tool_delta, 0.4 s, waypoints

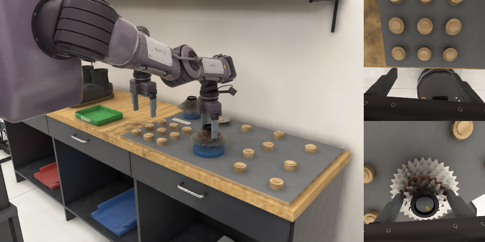R 93 481 1156, 1 100 0, 32 -1 -95, 82. L -155 435 1261, 0 100 0, 70 1 -72, 99. Base. Camera 1355, -1 36 93, 100 2 0

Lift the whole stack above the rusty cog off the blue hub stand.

R500500494501500500490 L500500500 B500500500
